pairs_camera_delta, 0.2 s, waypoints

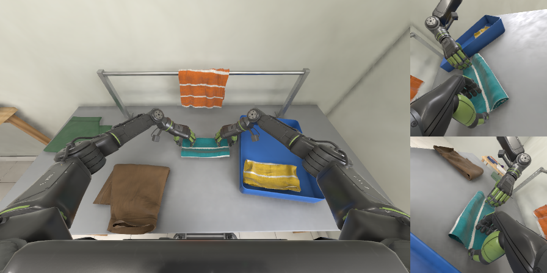R 107 42 751, -7 62 78, -100 -4 -6, 47, tips 15 16 125, 21 78 126, 4 78 126, -13 78 121, -27 80 109. L -105 42 752, 7 62 78, -100 4 5, 47, tips 15 -16 125, 21 -78 125, 4 -78 125, -13 -78 122, -28 -80 110. Base. Head 0 52. Camera 651, 0 -61 -79

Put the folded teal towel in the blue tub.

R: position x=+0 y=+5 z=+7 rotation rx=+0.1 ry=+0.0 rz=+0.0 grip=+1 thumb thumb_x=+0 thumb_y=+0 thumb_z=+0 index index_x=+0 index_y=+0 index_z=+0 middle middle_x=+0 middle_y=+0 middle_z=+0 ring ring_x=+0 ring_y=+0 ring_z=+0 little little_x=+0 little_y=+0 little_z=+0 | L: position x=+0 y=+6 z=+7 rotation rx=+0.1 ry=+0.0 rz=+0.0 grip=+1 thumb thumb_x=+0 thumb_y=+0 thumb_z=+0 index index_x=+0 index_y=+0 index_z=+0 middle middle_x=+0 middle_y=+0 middle_z=+0 ring ring_x=+0 ring_y=+0 ring_z=+0 little little_x=+0 little_y=+0 little_z=+0
